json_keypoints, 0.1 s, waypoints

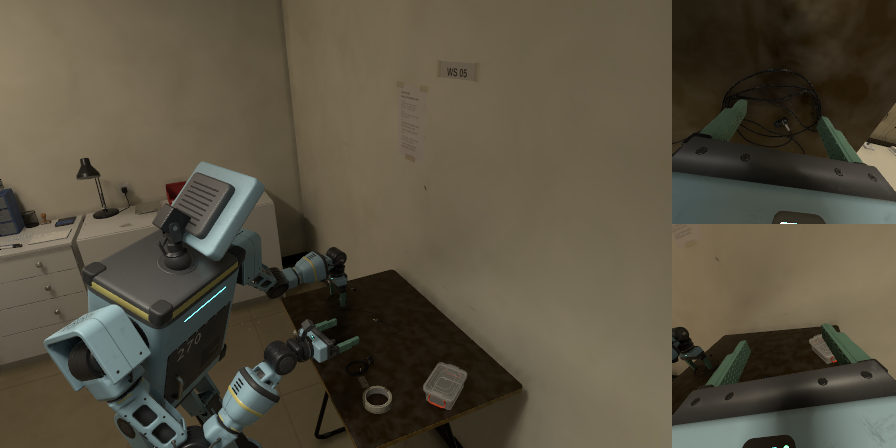R 457 195 305, 53 85 -8, 85 -53 0, 100. L 183 751 23, -3 -1 -100, -74 67 1, 99. Camera 886 -737 1084, -38 84 -39, 92 39 -7
{"right": {"points": [393.6, 93.3, 315.0, 405.8, 226.6, 304.8, 507.8, 163.1, 305.0]}, "left": {"points": [187.0, 752.7, 143.0, 139.0, 790.5, 23.9, 227.3, 711.4, 22.3]}}

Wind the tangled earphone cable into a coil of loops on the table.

{"right": {"points": [393.9, 93.0, 314.6, 405.3, 226.3, 304.1, 507.6, 163.4, 304.0]}, "left": {"points": [186.9, 752.4, 144.1, 151.2, 777.0, 24.3, 218.2, 724.0, 23.9]}}
